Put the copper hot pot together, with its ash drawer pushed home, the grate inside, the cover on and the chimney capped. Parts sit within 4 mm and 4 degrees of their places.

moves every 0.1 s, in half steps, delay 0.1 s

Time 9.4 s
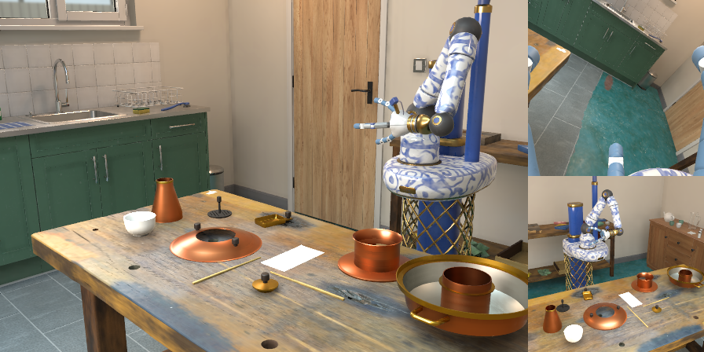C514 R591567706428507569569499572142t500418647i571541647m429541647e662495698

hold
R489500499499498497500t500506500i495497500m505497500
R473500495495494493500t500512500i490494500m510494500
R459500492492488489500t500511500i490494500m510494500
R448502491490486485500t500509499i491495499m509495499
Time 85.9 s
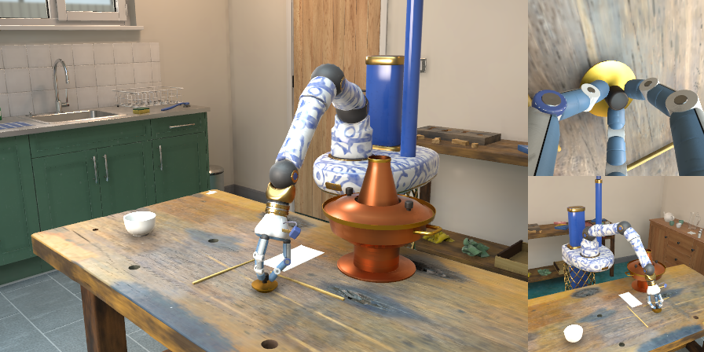C514 R499638559480592466403478499018t500484648i515509647m485509647e544526631

Rt500512493i484490490m516490490
Rt500514492i482490489m518489489
hold
hold
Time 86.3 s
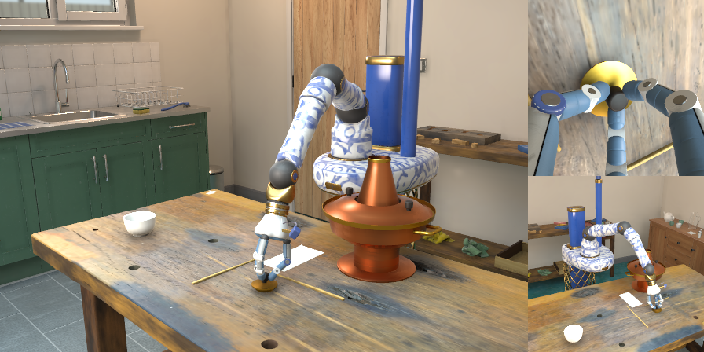C514 R499638559480592467403478499015t500485646i514508646m486509646e544526631

R502480501i484491490
R507456504
R520434509500496500500
R535418514502490501500
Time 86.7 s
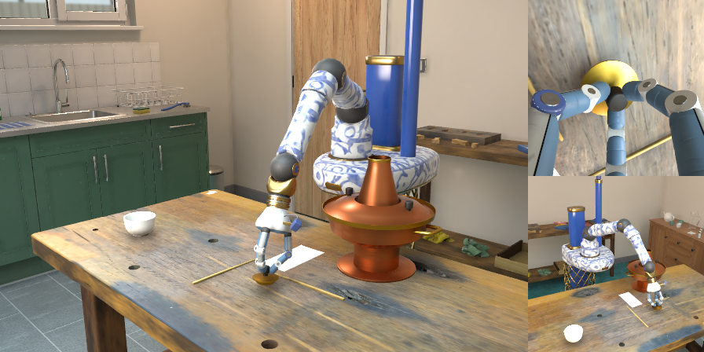C514 R500631559480592466403478498015t500485646i513508646m486508646e545522632

R544410519503488499500
R550406522503488499500
R551406523503488499500
R552406521504488497500
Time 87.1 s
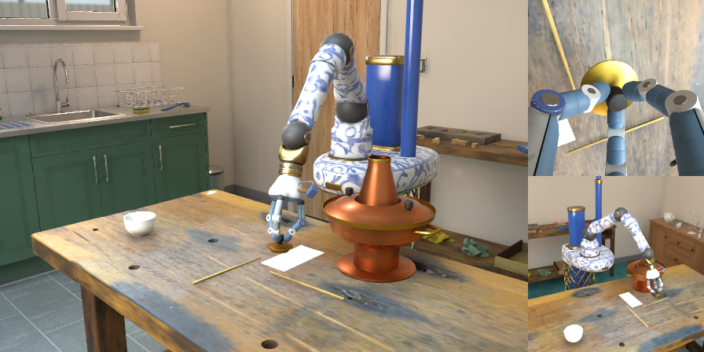C514 R510612564482592466403477489015t500485646i513508645m486508646e551505640

R552406521505488498500
R552408521504488500500
R553408524503488499500
R555408525504486497500
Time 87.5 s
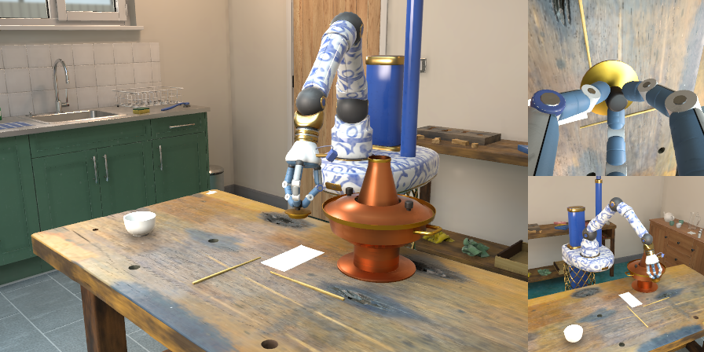C514 R523589569486593466405478479015t500485646i513508645m486508646e561488654

R559410525504486497500i485492492m518490489
R561414526504488500500
R565416528504488500500
R567420527503488499500
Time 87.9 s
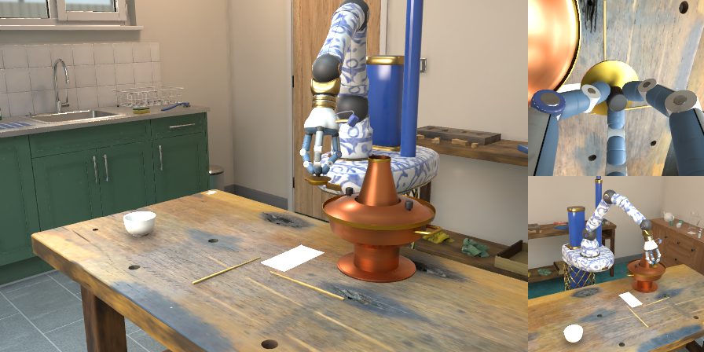C514 R537570576490594467407479469015t500485646i513508646m486508646e567479667

R573426530504488497500
R578432532504488497500
R586448534503488499500
R591466537503488499500
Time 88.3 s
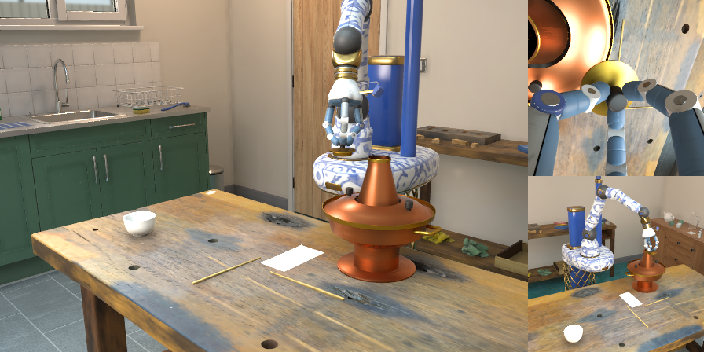C514 R554556583493594467410480461015t500485646i513508646m486508646e572473680

R589488536503488499500
R583510535503488499500
R561518526503492499500
R537516515503494499500
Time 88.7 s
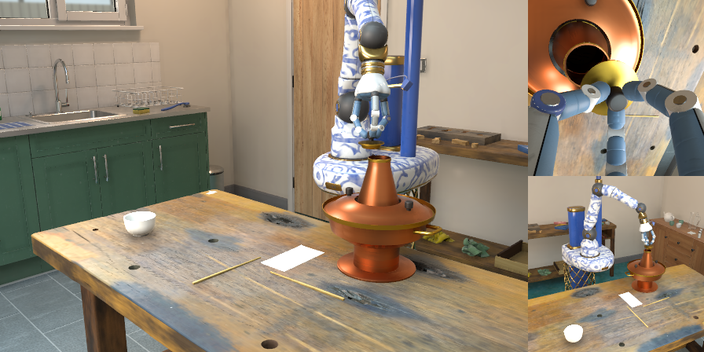C514 R571556591496595468414481454015t500485646i513508646m486508646e574471688

R517510507
R505504503
hold
hold
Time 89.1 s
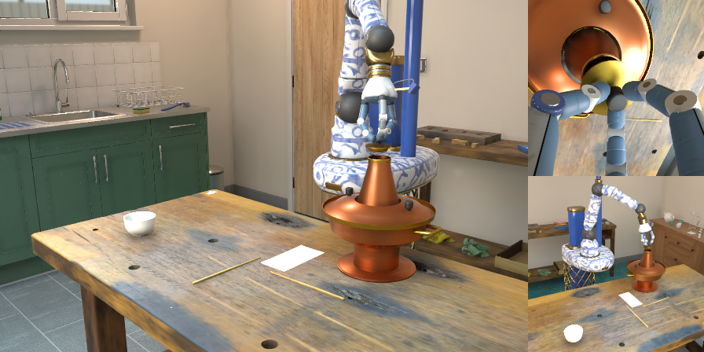C514 R574558592497595469414481452015t500485646i513508646m486508646e575471688

R502506496502500501500m518489489
R505514496
R504518497501500503500
R502516501
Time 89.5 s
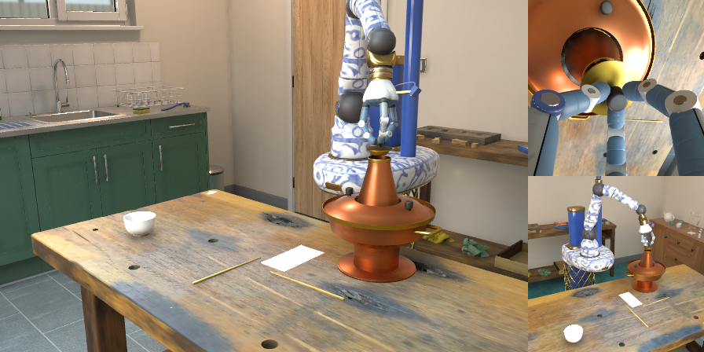C514 R574561591496595470414481452015t500485646i513508646m486508646e575471686

R502514501
R500514500
R500514500
R500514500
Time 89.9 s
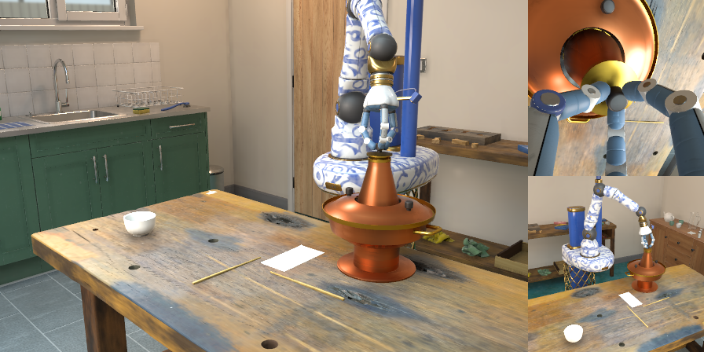C514 R574564591495595470415481452015t500485646i513508646m486508646e575472685

R499508502
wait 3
Rt500509495i489494494m514491491
Rt500503499i496498499m505497498
R501498498t500499500i501500500m499500500
R500494500t500499500i501501500m499501500
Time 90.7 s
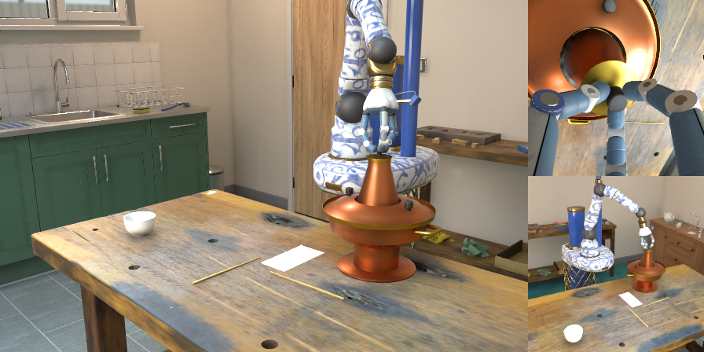C514 R574565591495595470415481452016t500484646i514508646m486508646e575472684

R500480504t500499500i501501500m499501500
R501462512t500501499i499500499m501500499
R504446527t500497500i502501500m498501500
R507440547t500491500i508504500m493504500
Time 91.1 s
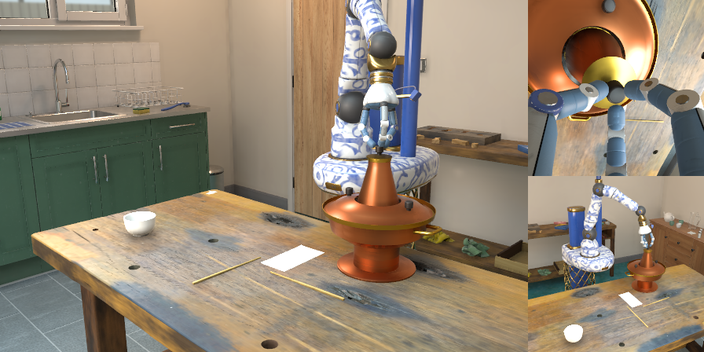C514 R574561592495595470415480452019t500483646i515509646m484509647e575471687

R510448571t500485501i513507501m488507501
R513462586t500482500i516509500m485509500
R512472588t500482500i517510500m483509500
R510478583t500482500i517510500m483509500
